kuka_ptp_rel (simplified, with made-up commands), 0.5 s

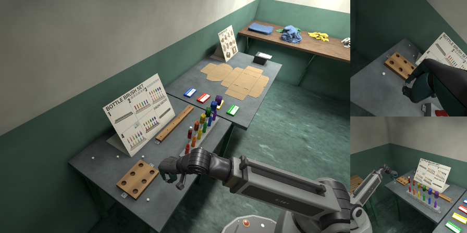R joints -24 103 11 -14 -68 24, 598 214 129, 0 0 -100, 100 2 0, 0, tips 15 37 122, 16 60 122, 7 32 75, -8 28 68, -16 30 59. Torso joints 503. Base. Camera 353 583 874, 39 -64 -66, -82 -57 6

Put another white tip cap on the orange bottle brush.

PTP_REL {A1 11.73, A2 8.13, A3 5.4, A4 7.58, A5 -5.95, A6 -13.19}
GRIP(0.2)
SET_middle({middle_x 0.1, middle_y 0.1, middle_z -2.6})
SET_ring({ring_x 0.1, ring_y 0.3, ring_z -2.7})
SET_little({little_x -0.6, little_y 0.8, little_z -1.6})
